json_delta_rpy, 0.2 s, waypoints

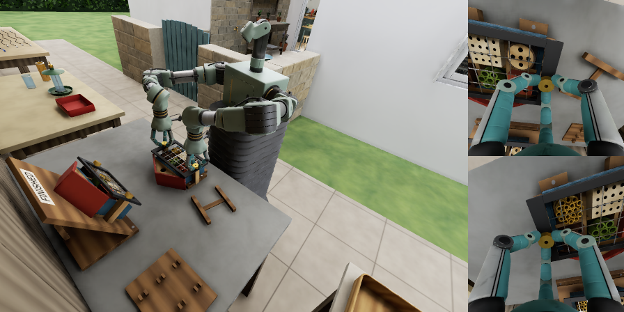R 467 -111 110, 0 0 -100, 59 81 0, 20, tips 0 -18 145, 16 9 145, -15 9 145. L 429 106 109, 0 0 -100, -77 63 0, 20, tips 0 18 146, 16 -9 146, -15 -9 145. Base. Camera 797 693 738, -56 -54 -63, -76 64 11

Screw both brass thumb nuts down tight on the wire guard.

{"right": {"position": {"x": -0.2, "y": 0.0, "z": 1.6}, "rotation": {"roll": -0.4, "pitch": -0.2, "yaw": 3.0}, "thumb": {"thumb_x": 0.0, "thumb_y": -1.0, "thumb_z": 0.0}, "index": {"index_x": 1.0, "index_y": 1.0, "index_z": 0.0}, "middle": {"middle_x": -1.0, "middle_y": 1.0, "middle_z": 0.0}}, "left": {"position": {"x": -1.0, "y": -0.5, "z": 0.9}, "rotation": {"roll": -0.2, "pitch": -0.6, "yaw": 3.0}, "thumb": {"thumb_x": 0.0, "thumb_y": 1.0, "thumb_z": 0.0}, "index": {"index_x": 1.0, "index_y": -1.0, "index_z": 0.0}, "middle": {"middle_x": -1.0, "middle_y": -1.0, "middle_z": 0.0}}, "base": {"forward": 0.0, "left": -0.1, "turn_left": 0.0}}
